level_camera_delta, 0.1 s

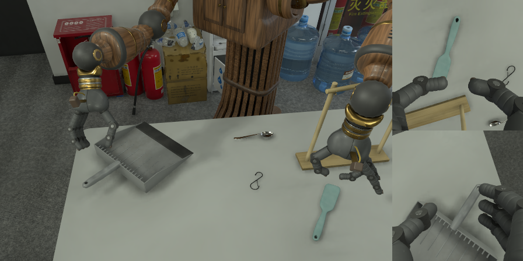R -284 661 649, 5 80 -60, -99 11 7, 55, tips 0 -37 145, 23 35 146, 0 35 146, -23 35 146. L 333 667 528, -8 99 -8, -96 -6 27, 24, tips 0 22 129, 23 -102 129, 0 -19 130, -23 -102 129. Camera 1584, -1 69 72, 100 1 0

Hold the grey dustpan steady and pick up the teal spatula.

R501514497498515491501t500500500i500501500m500501500r500501500 L507530499500507499502t500500500i500500499m500498501r500500499
